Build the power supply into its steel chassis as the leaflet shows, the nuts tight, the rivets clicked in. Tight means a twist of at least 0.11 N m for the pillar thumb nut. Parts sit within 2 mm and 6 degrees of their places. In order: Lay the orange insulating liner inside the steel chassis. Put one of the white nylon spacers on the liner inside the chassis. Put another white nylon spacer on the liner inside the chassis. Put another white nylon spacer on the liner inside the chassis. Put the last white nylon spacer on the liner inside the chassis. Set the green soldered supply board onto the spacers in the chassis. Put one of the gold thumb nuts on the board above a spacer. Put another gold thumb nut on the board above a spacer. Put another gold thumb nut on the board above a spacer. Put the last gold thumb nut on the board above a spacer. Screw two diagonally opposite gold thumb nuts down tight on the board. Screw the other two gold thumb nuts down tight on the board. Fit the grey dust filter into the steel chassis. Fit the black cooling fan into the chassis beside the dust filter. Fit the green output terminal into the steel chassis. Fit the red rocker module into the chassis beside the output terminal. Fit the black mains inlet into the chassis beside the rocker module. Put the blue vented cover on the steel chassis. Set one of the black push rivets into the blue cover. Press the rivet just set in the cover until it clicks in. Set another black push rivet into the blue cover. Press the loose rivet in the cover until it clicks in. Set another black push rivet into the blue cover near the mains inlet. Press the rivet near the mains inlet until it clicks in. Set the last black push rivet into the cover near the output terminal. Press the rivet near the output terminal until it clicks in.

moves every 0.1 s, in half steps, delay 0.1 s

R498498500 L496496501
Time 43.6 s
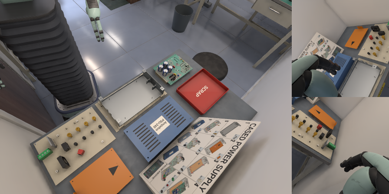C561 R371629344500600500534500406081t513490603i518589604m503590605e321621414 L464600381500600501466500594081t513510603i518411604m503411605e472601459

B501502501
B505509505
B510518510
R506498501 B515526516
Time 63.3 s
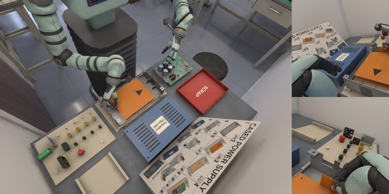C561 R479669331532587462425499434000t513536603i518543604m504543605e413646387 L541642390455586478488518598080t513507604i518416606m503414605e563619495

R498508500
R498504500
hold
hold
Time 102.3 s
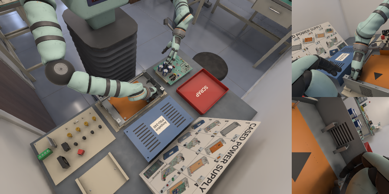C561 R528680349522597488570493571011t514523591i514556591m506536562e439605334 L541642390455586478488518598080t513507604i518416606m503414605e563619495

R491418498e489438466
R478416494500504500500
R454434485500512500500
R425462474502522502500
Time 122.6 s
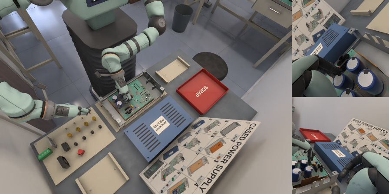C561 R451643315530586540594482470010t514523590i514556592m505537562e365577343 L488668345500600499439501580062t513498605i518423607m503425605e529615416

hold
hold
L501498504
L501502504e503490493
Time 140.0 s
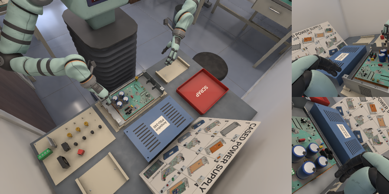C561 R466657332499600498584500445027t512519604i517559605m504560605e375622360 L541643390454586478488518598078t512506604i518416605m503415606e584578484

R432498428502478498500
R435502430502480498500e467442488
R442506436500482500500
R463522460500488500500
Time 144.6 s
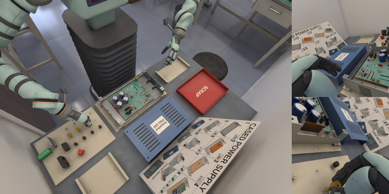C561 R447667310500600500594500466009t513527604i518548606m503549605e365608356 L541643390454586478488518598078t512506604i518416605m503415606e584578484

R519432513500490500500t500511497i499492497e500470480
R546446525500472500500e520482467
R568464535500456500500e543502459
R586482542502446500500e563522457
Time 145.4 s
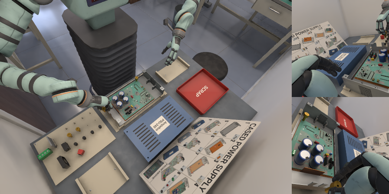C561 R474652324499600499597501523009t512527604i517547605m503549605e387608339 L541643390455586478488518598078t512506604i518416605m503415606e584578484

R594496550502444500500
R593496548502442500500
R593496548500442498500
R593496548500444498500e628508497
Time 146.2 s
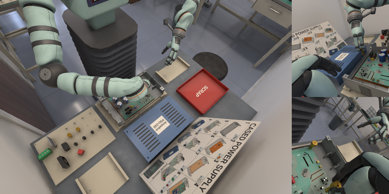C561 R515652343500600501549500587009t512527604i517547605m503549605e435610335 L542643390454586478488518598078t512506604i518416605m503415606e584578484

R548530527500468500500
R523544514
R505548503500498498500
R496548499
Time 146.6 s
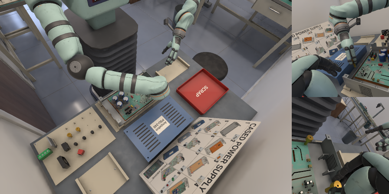C561 R527659349499600501526500597009t512527604i517547605m503549605e453608342 L542643390454586478488518598078t512506604i518416605m503415606e584578484

R496534501
R496514501
hold
hold
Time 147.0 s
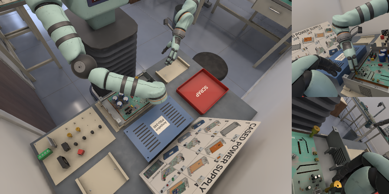C561 R526667349500600501526499597009t512527604i517547605m503549605e455611345 L542643390454586478488518598078t512506604i518416605m503415606e584578484

hold
hold
hold
R496496499
hold
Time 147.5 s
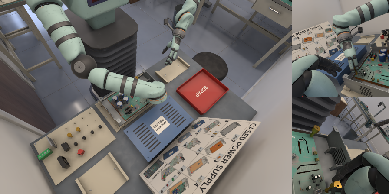C561 R526667349500600500526500597009t512527604i517547605m503549605e454611345 L542643390454586478488518598078t512506604i518416605m503415606e584578484

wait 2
R496498501
R494500501502500500500
R494504501504500497500
R496506501
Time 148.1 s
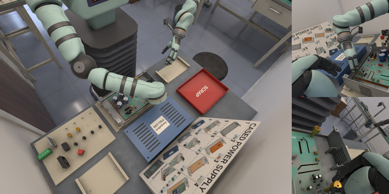C561 R526667349500600501526499597009t512527604i517547605m503549605e454612345 L542643390454586478488518598078t512506604i518416605m503415606e584578484

R498502500500500500500
hold
hold
R496498501500504500500
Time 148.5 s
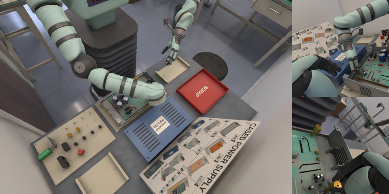C561 R526668349501600502526498597009t512527604i517548606m503549605e454612346 L542643390454586478488518598078t512506604i518416605m503415606e584578484

R496498501500514500500
R498500500500550502500
R498500502500588500500
R498498502500604500500
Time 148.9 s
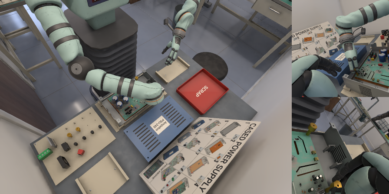C561 R526669349500600502543499590009t511527604i517547605m503549605e449614344 L542643390454586478488518598078t512506604i518416605m503415606e584578484

R498500502500608500500t503511497i500493498m501496498
R500500502500610498500e437540519
R500498502500608498500
R500500502500608498500e481558559
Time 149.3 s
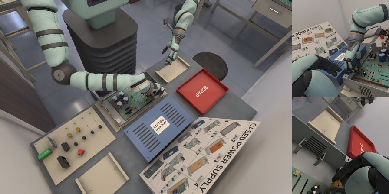C561 R526668350500600500595500531009t511527604i518547606m503550605e432622345 L542643390454586478488518598078t512506604i518416605m503415606e584578484

R502500502500610498500
R502498502500610498500
R500498500498602498500e539536582
R500498500498564500500
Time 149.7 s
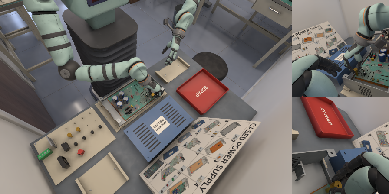C561 R527668350501600500588499452009t511527604i518547606m503550605e433635360 L541643390454586478488518598078t512506604i518416605m503415606e584578484

R498498502498524500500
Rt504512496e504500499
hold
hold
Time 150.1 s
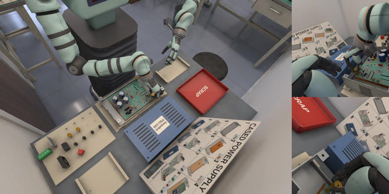C561 R527668349501600499570498429009t511527604i518547606m503550605e436637366 L542643390454586478488518598078t512506604i518416605m503415606e584578484

Rt503507498i499496498m500497499
R498498502500498500500t501502500i500498500m500499500e499492484
Rt500499500i500501500m500501500e500488478
R498498500500498500500t500499500m500501500
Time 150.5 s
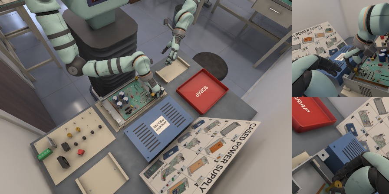C561 R527668350501600499571498429010t511527604i518548606m503551605e436635363 L542643390454586478488518598078t512506604i518416605m503415606e584578484

R498498500500498500500t500498500i500502500m500502500
R498492500500498500500t500498500i500502500m500502500
R496462499t500494500i500507500m500506500e504494489
R487434495500498500500t501493500i500510499m500507500e502496491
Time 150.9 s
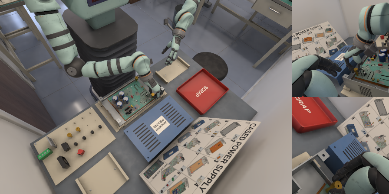C561 R527668350501600499572498430014t511525604i518550606m503553606e436635363 L542643390454586478488518598078t512506604i518416605m503415606e584578484

R459444480500494500500t501496500e474504495 L496496501
R430466465500490500500
R414484456500490500500t501500500i500502500
R409494453500488502500
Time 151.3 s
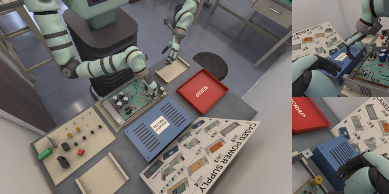C561 R517657344502600499575498434027t512519604i518559605m503559606e424635359 L542643391454586478488518598078t512506604i518416605m503415606e584578484

R409498453500488502500
R409498453500488502500
R409498453500488502500
R411498453500488500500
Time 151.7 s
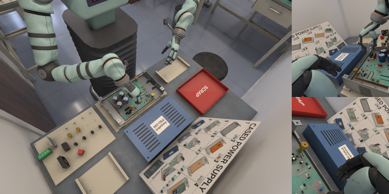C561 R499657335501600499580499441028t512519604i518559605m503559606e408633355 L541643390454586478488518598078t512506604i518416605m503415606e584578484

R411498455500488500500
R409498455500490502500
R409498453500490502500
R409498453502488500500
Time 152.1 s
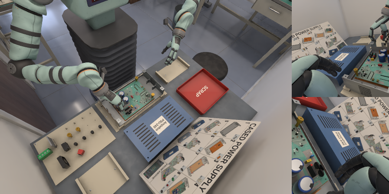C561 R477657324500600499586499449028t512519604i518559605m503559606e383621352 L541643390454586478488518598078t512506604i518416605m503415606e584578484

R411498455500488500500
R411498455500488502500
R409498455500488502500
R411498455500488502500
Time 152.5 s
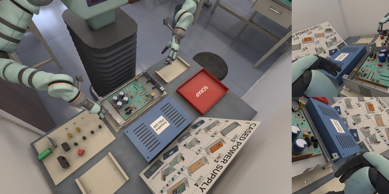C561 R459657315500600500590500456028t512519604i518559605m503560606e371611352 L541643390454586478488518598078t512506604i518416605m503415606e584578484

R414502456500488502500e462460512
R421508461500490500500
R451522477498494500500
R482532491
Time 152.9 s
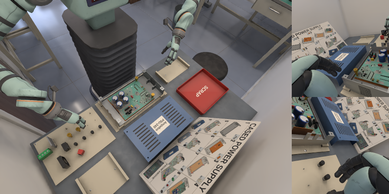C561 R439659304500600500594500465028t512519604i518559605m503560606e361602356 L541643390454586478488518598078t512506604i518416605m503415606e584578484

R496524499
hold
hold
hold
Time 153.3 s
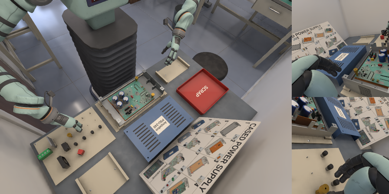C561 R438663303500600500594500465028t512519604i518559605m503560606e362604356 L541643390454586478488518598078t512506604i518416605m503415606e584578484

hold
hold
R501496504
R503496504
hold
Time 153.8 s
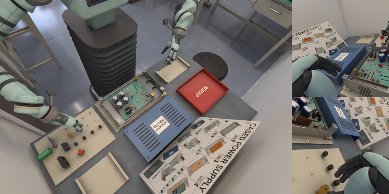C561 R438663304500600500594500465028t512519604i518559605m503560606e362604356 L541643390454586478488518598078t512506604i518416605m503415606e584578484

hold
hold
R498518502
R500538502502498500500
R500538502
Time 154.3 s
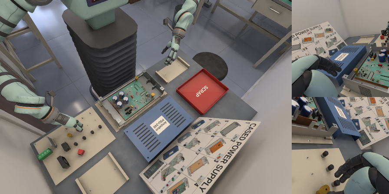C561 R438665304500600500594500465028t512519604i518559605m503560606e362605356 L541643390454586478488518598078t512506604i518416605m503415606e584578484

R498530502
R498516502
hold
hold
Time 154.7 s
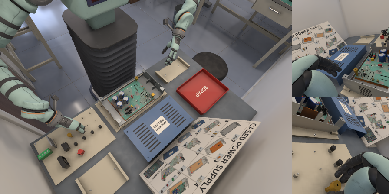C561 R438672304500600501594500466028t512519604i518559605m503560606e365609357 L541643390454586478488518598078t512506604i518416605m503415606e584578484

Rt500503500i500497500m500496500
Rt500505500i500495500m500494500
Rt500505500i500495500
Rt500505500i500495500m500494500
Rt500504500i500495500m500494500
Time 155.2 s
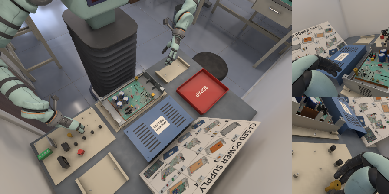C561 R438672304500600501594500466018t512524604i518555605m503554606e365609357 L541643390454586478488518598078t512506604i518416605m503415606e584578484

Rt500504500i500495500m500494500
Rt500504500i500495500m500494500
Rt500499500i500495500m500499499
Rt500501500i500497500m500498499
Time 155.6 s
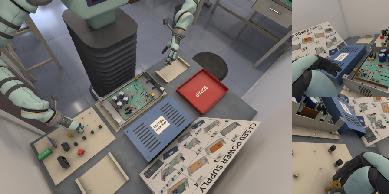C561 R438672304500600501594500466011t513526605i518550606m503549606e365609357 L541643390454586478488518598078t512506604i518416605m503415606e584578484

Rt501506498i500497498m501497498
Rt501512497i499496498m501496499
Rt501511497
hold
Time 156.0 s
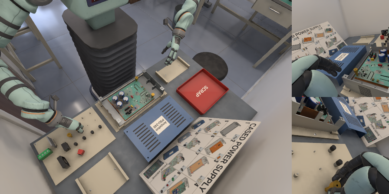C561 R438672304500600501594500466010t513526605i518549605m503549606e365609357 L541643390454586478488518598078t512506604i518416605m503415606e584578484

Rt500508497
Rt500508498m500495498
hold
hold
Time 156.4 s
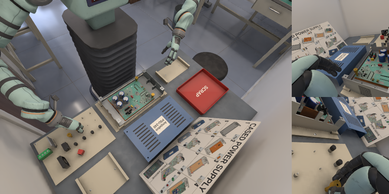C561 R438672304500600501594500466009t513527604i517549605m504549606e365609357 L541643390454586478488518598078t512506604i518416605m503415606e584578484

hold
hold
hold
R500492502
R500466502
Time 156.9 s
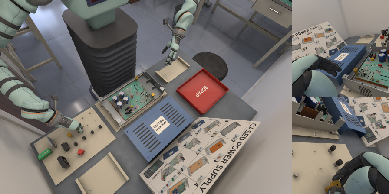C561 R438672304500600501594500466009t513527605i517549605m503548606e364609357 L541643390454586478488518598078t512506604i518416605m503415606e584578484

R500438502
R503428504
R507428505500496500500
R518442507500476500500t500510497i500494498
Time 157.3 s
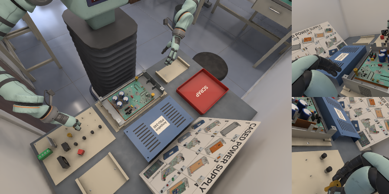C561 R439657304500600500594500467009t513527605i517549605m503548606e361599354 L541643390454586478488518598078t512506604i518416605m503415606e584578484

R531458510500452500500t500511497e523494471
R542474514500432500500i500493498e543514463
R548488517500420500500t500510497i500495498e562522455
R553494518502414500500t501511497i499494498
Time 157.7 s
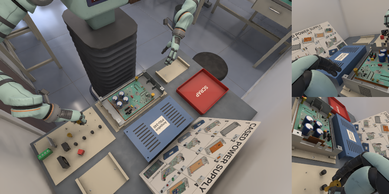C561 R448652306499600500599501515009t513527605i518549605m503549606e370601346 L541643390455586478488518598078t512506604i518416605m503415606e584578484

R555496519502414500500
R557496519500414500500
R555494519500414500500
R555494519500414500500
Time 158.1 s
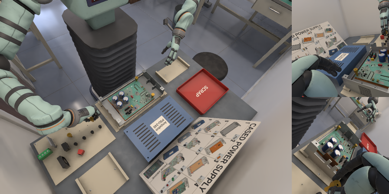C561 R460652310500600500569500573009t513527605i517549605m503549606e390603335 L541643390455586478488518598078t512506604i518416605m503415606e584578484

R555496519500414500500
R555496518498416500500
R555496518498416500500
R553496520498414500500
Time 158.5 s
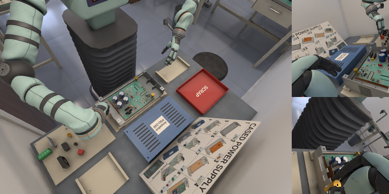C561 R471652313500600500518500598009t513527605i517549605m503549606e407603330 L541643390455586478488518598078t512506604i518416605m503415606e584578484

R553496520498414500500
R555498519500414500500e606470499
R553500518500416500500e600460502
R544508514498426500500e586466509
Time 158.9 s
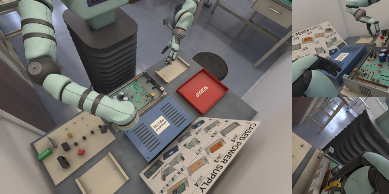C561 R485652317500600501446499584009t513527605i517549605m503549606e436595328 L541643390454586478488518598078t512506604i518416605m503415606e584578484

R533520512498438500500e569488519
R520534510498464500500
R509546506498488498500
R500550502500498498500
